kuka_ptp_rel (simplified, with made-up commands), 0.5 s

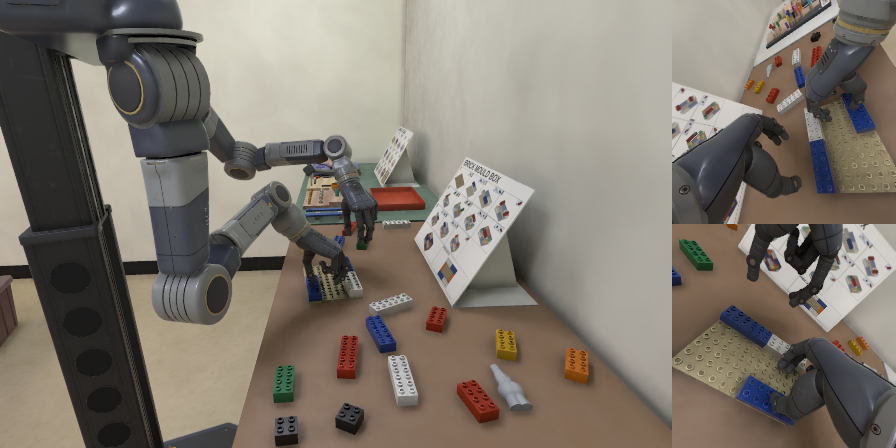R joints 48 3 -100 100 -29 -83 65, 367 -12 38, -1 2 -100, 97 -23 -1, 38, tips 15 21 123, 24 74 125, 7 74 126, -10 41 66, -22 39 60. L joints 36 50 -75 79 75 -70 -51, 481 59 108, 0 1 -100, -12 99 1, 58, tips 15 -10 125, 24 -84 125, 6 -83 125, -10 -41 66, -22 -40 59. Torso joints 638. Base. Camera 97 -820 465, 33 89 -32, 93 -36 -3

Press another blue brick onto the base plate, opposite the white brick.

R: PTP_REL {A1 0.57, A2 -5.50, A3 3.80, A4 4.09, A5 -3.85, A6 -1.32, A7 -7.03}
R: GRIP(40.1)
R: SET_thumb({thumb_x 0.4, thumb_y -1.1, thumb_z 1.1})
L: PTP_REL {A1 0.42, A2 -0.19, A3 -0.22, A4 0.76, A5 -0.32, A6 -0.02, A7 0.34}
L: GRIP(58.2)
